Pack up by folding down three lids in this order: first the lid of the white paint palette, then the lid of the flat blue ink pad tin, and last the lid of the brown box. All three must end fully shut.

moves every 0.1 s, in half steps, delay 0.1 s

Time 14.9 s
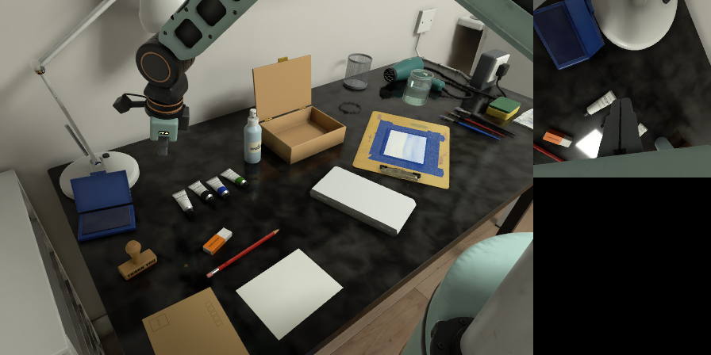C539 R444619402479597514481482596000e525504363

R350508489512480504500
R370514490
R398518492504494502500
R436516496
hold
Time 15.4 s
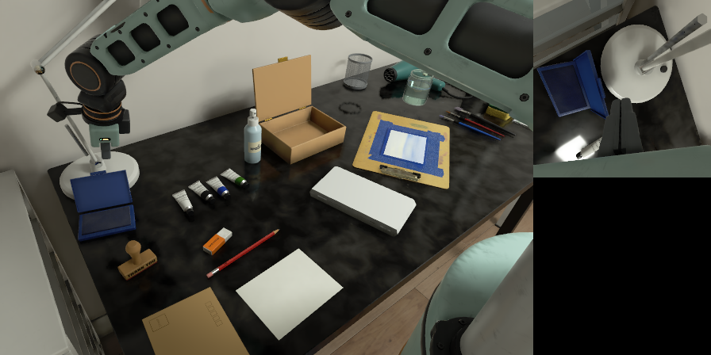C539 R416621400476595518469475592000e510523357

hold
hold
hold
hold
R502520496500498500500
R503538493
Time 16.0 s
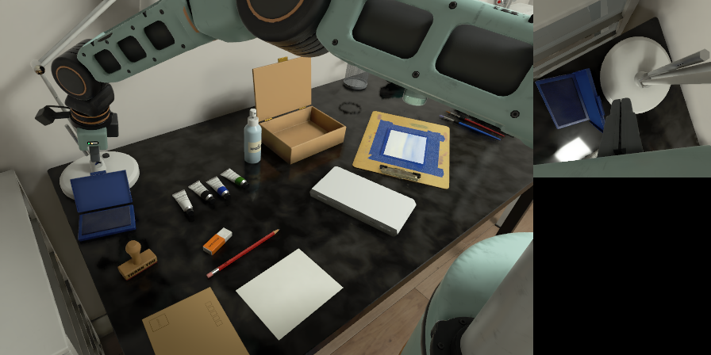C539 R412622400475595518469474591000e507528355

R505550492
R505542490500498500500
R509520480
R511498469
R515482457
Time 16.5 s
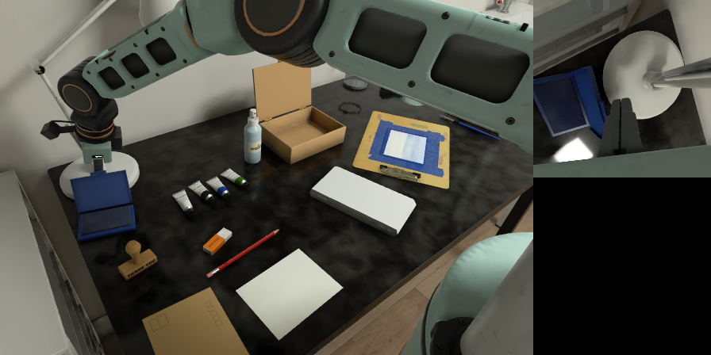C539 R413629398475595518468474591000e507531355

R520476447
R524482437
R527490431
R526502429
R525514432
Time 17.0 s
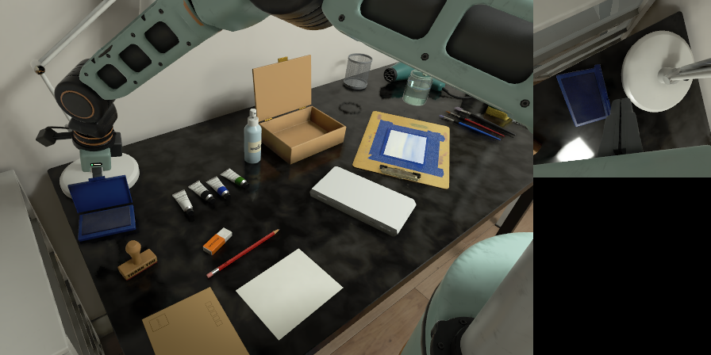C539 R416627388475595518467474591000e508519353

R526528436
R522538441
R520546449
R514550458
R511550469
